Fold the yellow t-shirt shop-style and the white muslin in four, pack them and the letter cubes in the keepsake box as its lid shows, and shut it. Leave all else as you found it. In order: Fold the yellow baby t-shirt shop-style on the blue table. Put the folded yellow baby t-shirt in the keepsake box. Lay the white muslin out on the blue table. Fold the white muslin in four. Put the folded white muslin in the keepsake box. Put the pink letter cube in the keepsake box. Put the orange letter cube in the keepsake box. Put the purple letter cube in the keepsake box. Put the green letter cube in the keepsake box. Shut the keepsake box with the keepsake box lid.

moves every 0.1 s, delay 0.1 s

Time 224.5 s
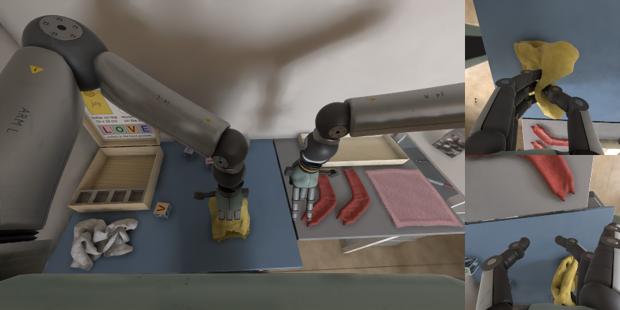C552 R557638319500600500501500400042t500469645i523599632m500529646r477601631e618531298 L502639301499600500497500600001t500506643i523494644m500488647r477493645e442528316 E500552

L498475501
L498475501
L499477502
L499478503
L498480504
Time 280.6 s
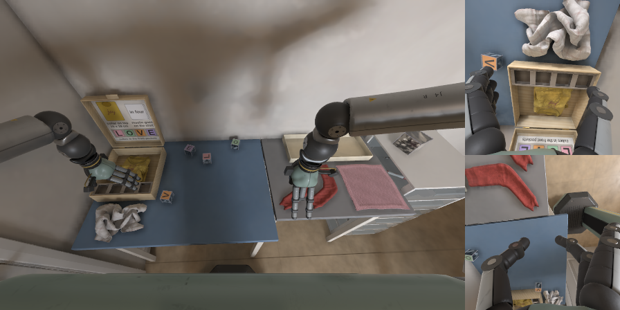C553 R557638319500600499501499400042t500469645i523599632m500529646r477601631e619531297 L386656332500600499400500496126t500584640i523417641m500418641r477417641e366556267 E500552

hold
hold
hold
hold
hold
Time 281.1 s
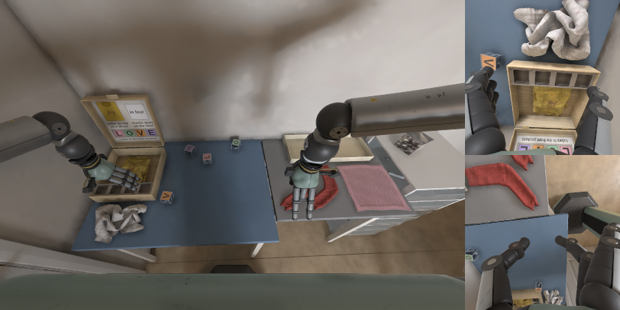C552 R557638319500600500501500400042t500469645i523599632m500529646r477601631e619531299 L386655332500600500400500496126t500584640i523417641m500418641r477417641e366556268 E500552

hold
hold
Lt500499501i500497499m500501501r500497499
Lt500496503i500491496m500503503r500491496
Lt500493504i500486492m500506504r500486492
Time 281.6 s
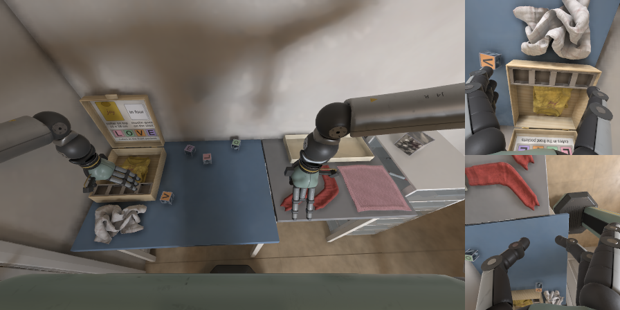C552 R557638319500600500501500400042t500469645i523599632m500529646r477601631e619531298 L386655332500600500400500496126t500584640i523414640m500418642r477414640e366556267 E500552

Lt500492505i500484490m500508505r500484490
hold
Li500494495m500504502r500494495
hold
Li500499499r500499499
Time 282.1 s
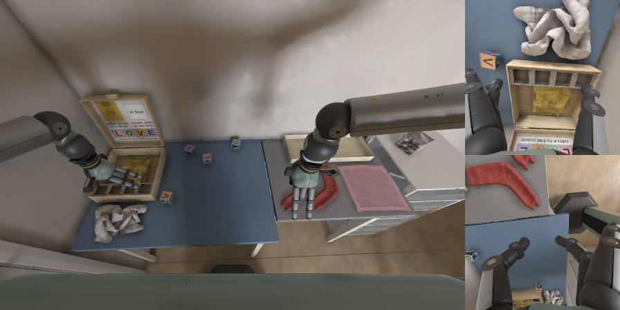C552 R557638319500600500501500400042t500469645i523599632m500529646r477601631e619531298 L386656332500600499400500496126t500576645i523401632m500426647r477401632e366556267 E500552

Lt500498500m500502500
L503500495500502500500t500498501i500497497m500503501r500497497
L504501490500503500500t500495502i500499499m500508503r500499499
L505501487500504500500t500498500i500498498m500501500r500498498
L505501487501505500500t500497499m500502499
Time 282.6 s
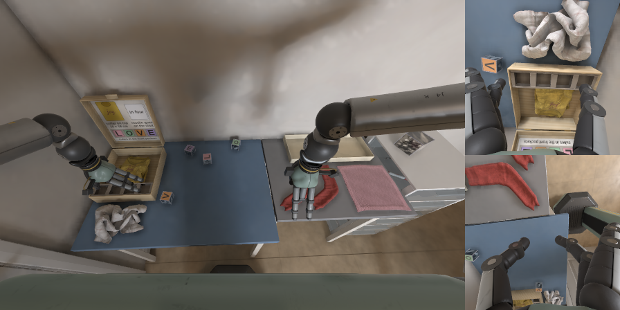C552 R557638319500600500501500400042t500469645i523599632m500529646r477601631e619531298 L388656328500600500400500501123t500572646i523401632m500431648r477401632e365556265 E500552

L506502488501505500500
L506502488500504500500t500497499m500503499
L506501489500504500500t500497499m500503499
L505501489500504500500t500495500m500504500
L505501489500504500500m500504500
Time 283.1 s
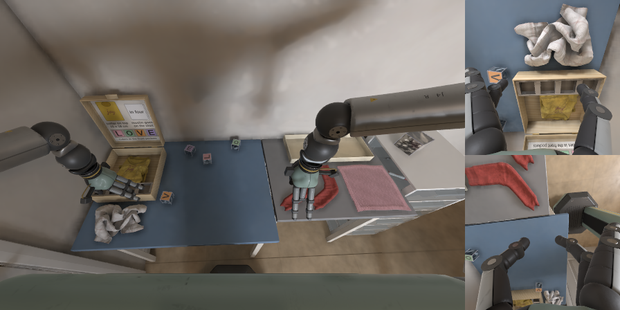C552 R557638319500600500501500400042t500469645i523599632m500529646r477601631e619531298 L390658323500600500400500508116t500568645i523401632m500435647r477401632e364556261 E500552

L505502488500504500500t500495500m500505500
L506502488500505500500t500493500
L505501488500505500500t500491500m500505500
L505501488500504500500t500491500m500504500
L505501489500504500500t500493500m500505500
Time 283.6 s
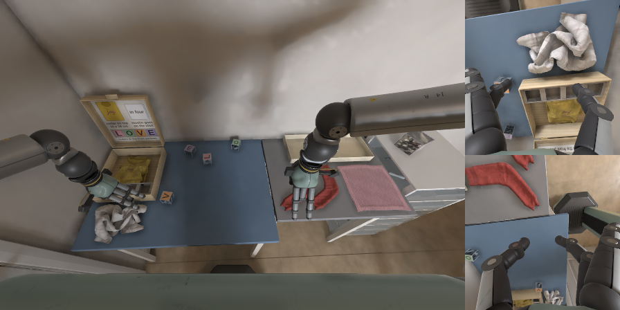C552 R557638319500600500501500400042t500469645i523599632m500529646r477601631e619531298 L392659317500600500401500516099t500558645i523401632m500441647r477401632e362556257 E500552

L506502488500505500500t500494500m500507500
L506502488500505500500t500494500
L506501488500505500500t500494500m500507500
L506501488500505500500t500493500m500505500
L505502488500505500500t500493500m500507500
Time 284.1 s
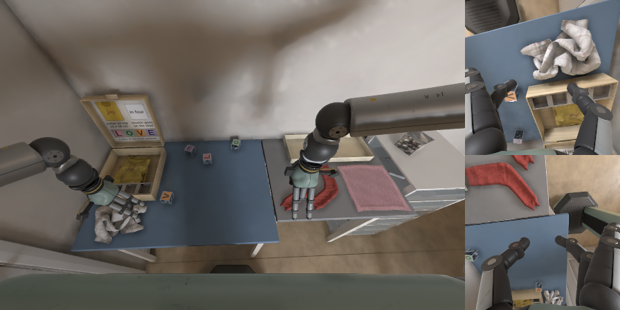C552 R557638319500600500501500400042t500469645i523599632m500529646r477601631e619531298 L396661311500600500404500527081t500549645i523401632m500451647r477400632e362556254 E500552

L505502488500505500500t500493500
L505501489500504500500t500494499m500507500
L506501489500504500500t500494499
L504500492500503500500t500495500m500505500
Lt500501500m500505500
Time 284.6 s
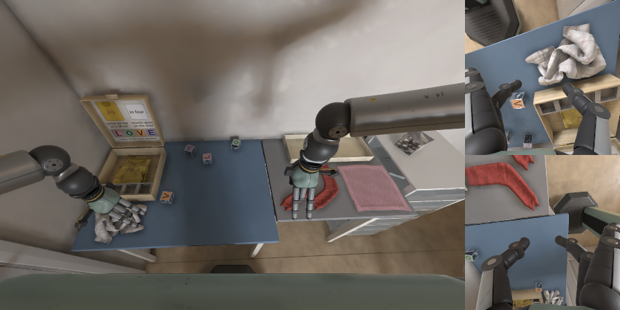C552 R557638319500600500501500400042t500469645i523599632m500529646r477601631e619531298 L398661306500600500406500533065t500542645i523400632m500459647r477400632e361556252 E500552

Lt500498500
Lt500497500m500504500
L500499499t500499500m500501500
L495501496500498500500t500496500m500502500
L489503493500497500500m500505500
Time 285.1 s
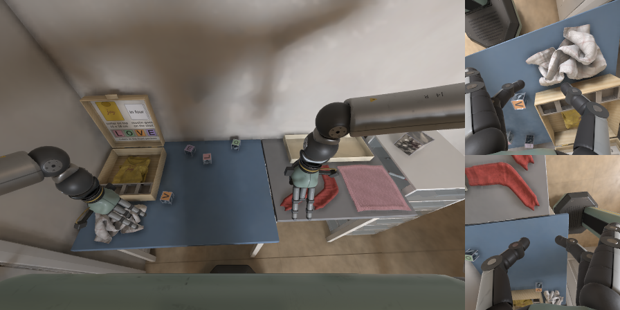C552 R557638319500600500501500400042t500469645i523599632m500529646r477601631e619531298 L397662305500600500405500532061t500540645i523400632m500462647r477400632e361556251 E500552

L486505491501496500500t500499500m500501500
L485505490501496500500t500497500m500503500
L486505491500496500500t500499500
L486506491500496500500t500496500i500498498m500507499r500498498
L487506492500496500500t500499500i500497497m500501500r500497497
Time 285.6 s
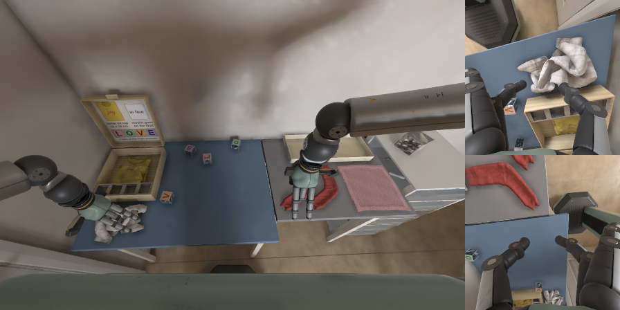C552 R557638319500600500501500400042t500469645i523599632m500529646r477601631e619531298 L388665301500600500403500525053t500537645i523400632m500467647r477400632e360556244 E500552

L487506492500497500500t500496500m500503500
L487506491500496500500t500495500m500503500
L486507491500496500500m500505500
L488507492500496500500t500495500m500505500
L488507492500496500500t500495500m500505500
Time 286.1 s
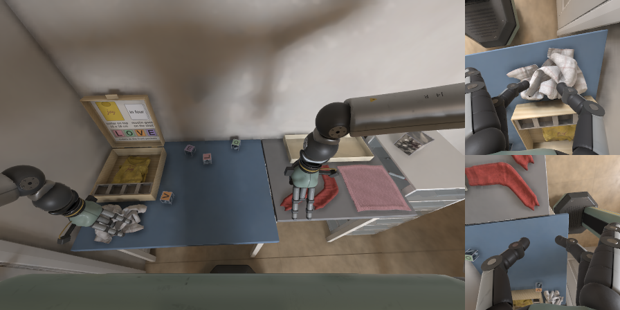C552 R557638319500600500501500400042t500469645i523599632m500529646r477601631e619531298 L381669297500600500402501518042t500532645i523401632m500472647r477401632e359555240 E500552

L488507493501497500500t500495500
L488508493501498501500t500498500i500497497r500497497
L488509493500497501500t500494498i500498498m500508498r500498498
L489509492500497500500t500497500i500497497m500502500r500497497
L489509493500497500500t500495500m500502500
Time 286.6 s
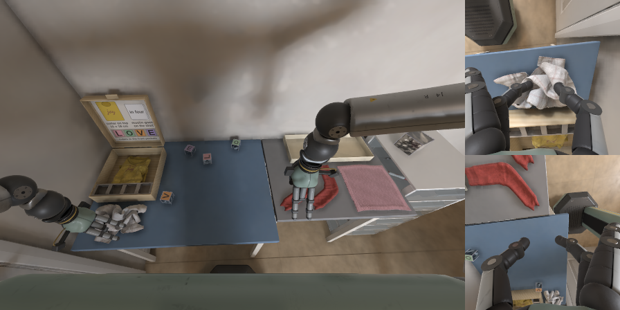C552 R557638319500600500501500400042t500469645i523599632m500529646r477601631e619531298 L374675294500600500401500512030t500526644i523402633m500479646r477402633e359555238 E500552

L489510493500497500500t500498500m500502500
L489510493t500500501m500500501
L489511493500498500500t500497500m500503500
L489511494500497500500t500495500
L490511494501497500500t500497499m500504499
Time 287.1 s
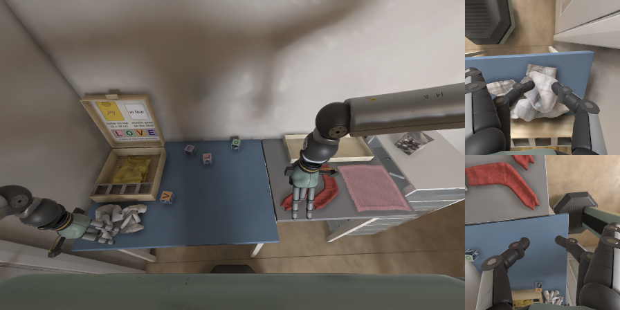C552 R557638319500600500501500400042t500469645i523599632m500529646r477601631e619531298 L367682290501600500400501507024t500522645i523402633m500481646r477401633e359556238 E500552

L494507496t500499500m500501500
Lt500499500
L501499499500500501500t500495499i500497497m500506498r500497497
Lt500499500i500496496m500500501r500496496
L502498499t500499500m500502500
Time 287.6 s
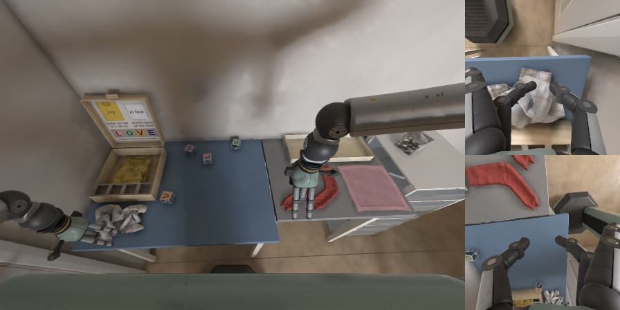C552 R557638319500600500501500400042t500469645i523599632m500529646r477601631e619531298 L365683290500600500400500506018t500519644i523402633m500484646r477402633e359556238 E500552

Li500496496m500497501r500496496
hold
L500502497501501500500
L499505494501503500500i500493494
L499506493502503500500
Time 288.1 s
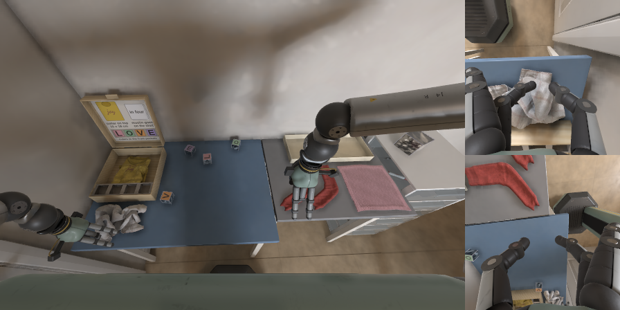C552 R557638319500600500501500400042t500469645i523599632m500529646r477601631e619531298 L365684288500600501400500508020t500520645i523402633m500482646r477402633e359556238 E500552

L499506495502503500500i500496496r500496496
L500506496502504500500
L501506497502504500500
L501506498502503500500i500496497
L501506500i500496496r500496496
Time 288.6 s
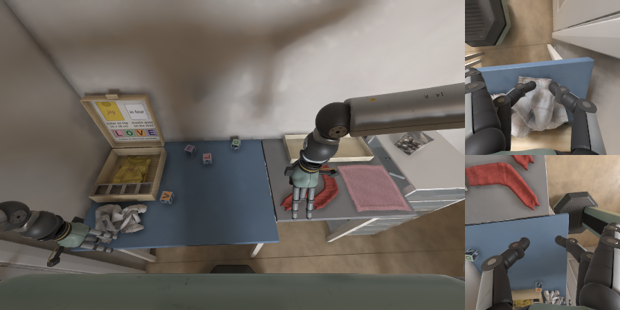C552 R557638319500600500501500400042t500469645i523599632m500529646r477601631e619531298 L365688287500600505401500514020t500520645i523401632m500482646r477403634e359557237 E500552

L501507501
L501506502i500499499
L501505503
L502504505r500496497
L501502503
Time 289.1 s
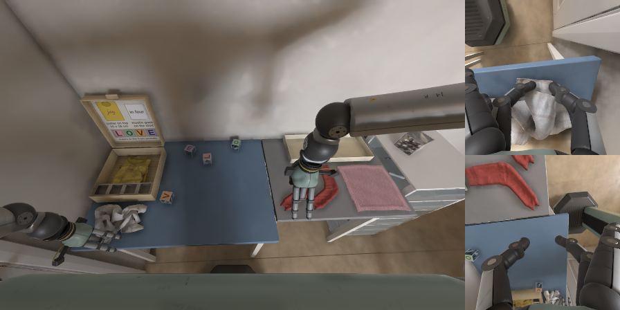C552 R557638319500600500501500400042t500469645i523599632m500529646r477601631e619531298 L365692289500600505401500514020t500520645i523397629m500482646r477402633e360559241 E500552

hold
Lr500496496
hold
L501499500r500496497
L501501500r500497498
L501502500r500496496
L501503499r500499499
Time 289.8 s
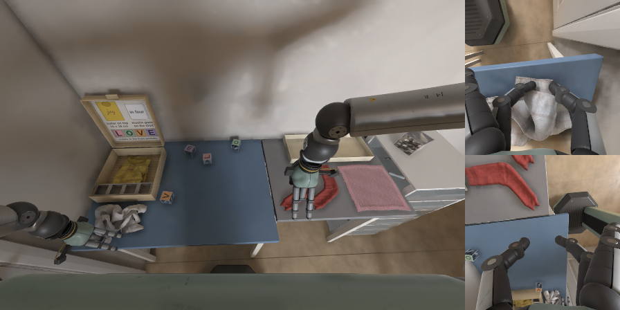C552 R557638319500600500501500400042t500469645i523599632m500529646r477601631e619531298 L365693290500600505401500514020t500520645i523397629m500482646r477398630e360559242 E500552

L501502499r500498498
L501501498
L500501498
hold
Lm500499501
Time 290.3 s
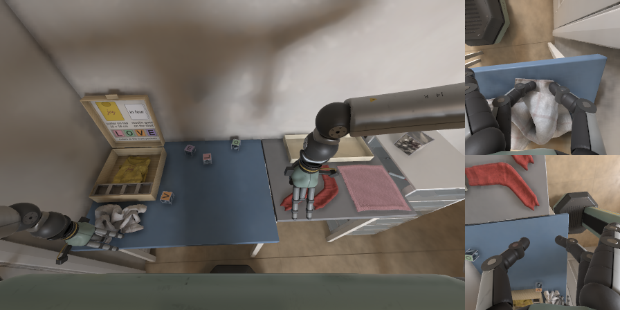C552 R557638319500600500501500400042t500469645i523599632m500529646r477601631e619531298 L365694290501600505401500514020t500520645i523397629m500482646r477399631e360560242 E500552

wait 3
Lt500498500m500501501r500499499
Lt500497499i500501501m500505499
Lt500492497i500506505m500512496r500502502
Lt500489496m500516493r500505504
Lt500490497i500506505m500514495r500507506
Lt500492498i500506505r500507506
L501499499i500506505r500507505
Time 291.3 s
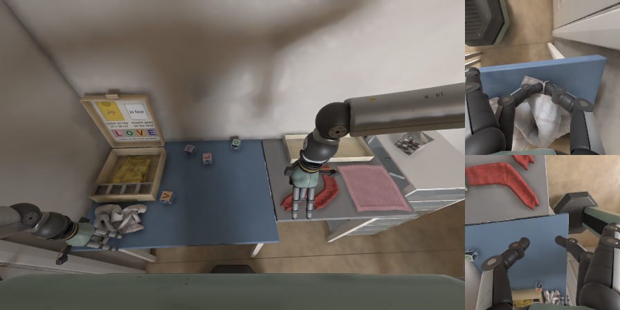C552 R557638319500600500501500400042t500469645i523599632m500529646r477601631e619531298 L365694289500600505401500514000t500512642i523404635m500494642r477406636e360560242 E500552

L501500499i500507505m500506499
Lt500496499i500506504m500503499
Lt500498500m500501501
Lt500499500i500503502m500499501r500497498
Lt500500501i500501500m500497502r500494496
L501501500t500497500i500499499m500502500r500493495
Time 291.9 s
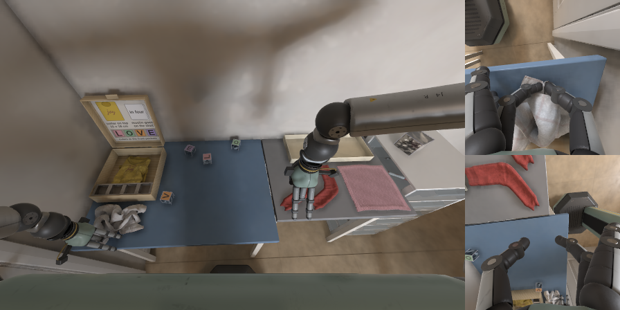C552 R557638319500600500501500400042t500469645i523599632m500529646r477601631e619531298 L365694289500600505401500514001t500512643i523412641m500493643r477414642e360560243 E500552

Lt500495499i500501500m500506498r500496497
Lt500492497i500504502m500511495
L502500499t500492497i500506503m500512495r500499500
Li500506503r500499499
Lt500492497i500506503
Lr500501500
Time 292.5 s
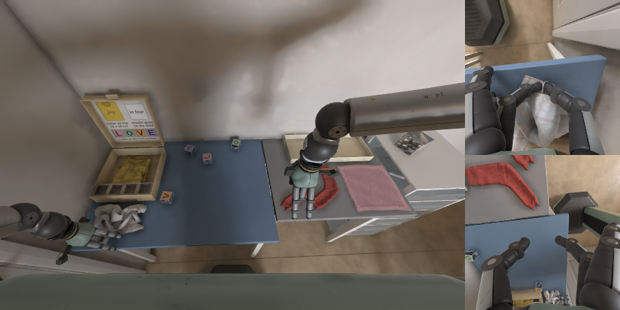C552 R557638319500600500501500400042t500469645i523599632m500529646r477601631e619531298 L365694289500600505401500514000t500511643i523419644m500493644r477412640e360560243 E500552

Lt500491497r500504502
Li500502501r500505503
Lr500506503
Lm500513494
L501497500t500491496
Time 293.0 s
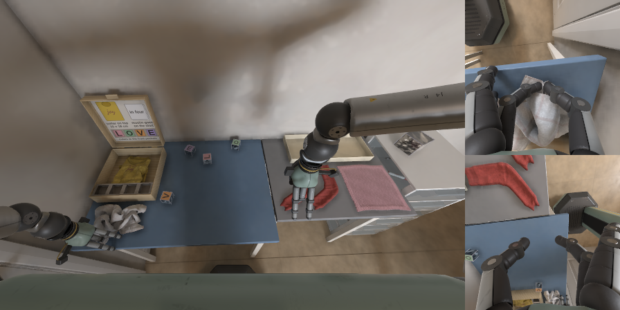C552 R557638319500600500501500400042t500469645i523599632m500529646r477601631e619531298 L365694289500600505401499514000t500510644i523422645m500493644r477417643e360560243 E500552

L501490500499501500500r500503501
L501484500499502500500r500503501
L502482501499502500500r500503501
L502481501498502500500
L502482501
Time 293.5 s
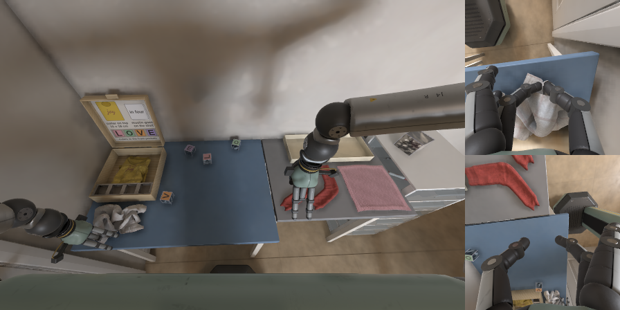C552 R557638319500600500501500400042t500469645i523599632m500529646r477601631e619531298 L365688290500600503401500517000t500510644i523422645m500493645r477422645e359557239 E500552

L502482501499502500500
L502482502498502500500
L502482502499502501500
L502482502500502501500
L503482501501503501500
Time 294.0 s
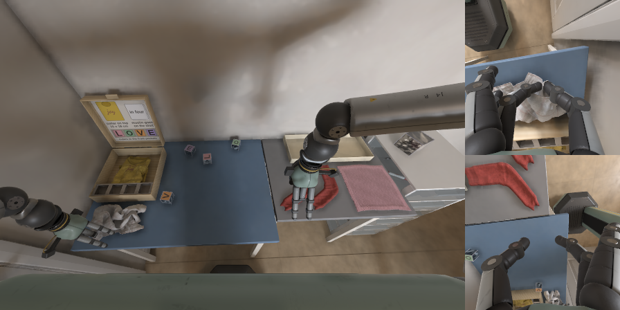C552 R557638319500600500501500400042t500469645i523599632m500529646r477601631e619531298 L366678291500600501402499520000t500510644i523422645m500493645r477422645e359554236 E500552

L504482502502504501500
L504483502503504501500
L504483502503504501500
L505483503503504501500
L506483503503504502500
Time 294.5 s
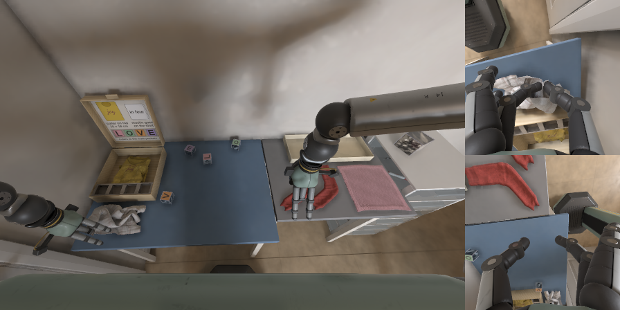C552 R557638319500600500501500400042t500469645i523599632m500529646r477601631e619531298 L368668293498600506404496528000t500510644i523422645m500493645r477422645e359551230 E500552

L506482503502504502500
L506483503502503501500
L506484504503503501500
L507483504503504501500
L507483504503504501500
